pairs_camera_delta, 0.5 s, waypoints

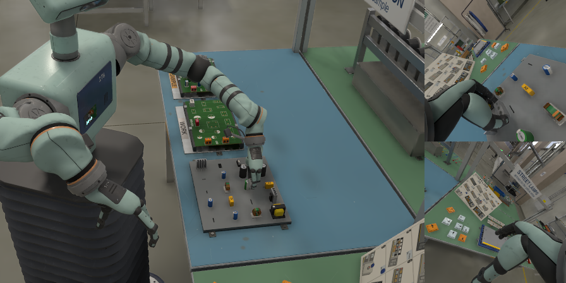R -148 154 816, -4 80 60, 96 19 -19, 81, tips 13 -10 103, 18 89 104, 3 90 105. L 123 124 1466, -4 80 60, -20 -60 78, 16, tips 13 -20 105, 13 -60 106, 5 -36 57. Base. Camera 1040, 4 -80 -60

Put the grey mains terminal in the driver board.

R: position x=+0 y=-2 z=+1 | L: position x=-24 y=-92 z=+99 rotation rx=+1.0 ry=-17.1 rz=-12.5 grip=-14 thumb thumb_x=+1 thumb_y=-8 thumb_z=-1 index index_x=+1 index_y=+8 index_z=-1 middle middle_x=+0 middle_y=+0 middle_z=-1 | base forward=+0 left=+0 turn_left=+0.0
